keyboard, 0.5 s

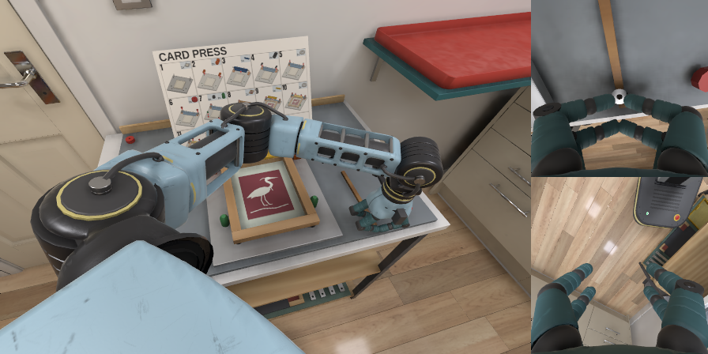R 428 382 -117, -1 100 0, -78 -1 63, 70, tips 19 -43 131, 19 43 131, -19 43 131, -19 -43 131. L 260 517 280, 0 100 0, 100 0 7, 8, tips 19 12 108, 19 -13 108, -19 -6 108, -19 6 108. Base. Head 46 50. Camera 534, 0 77 64, 100 0 0

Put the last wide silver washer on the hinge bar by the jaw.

R> x1 L> a62 r36 w58 q11 x8
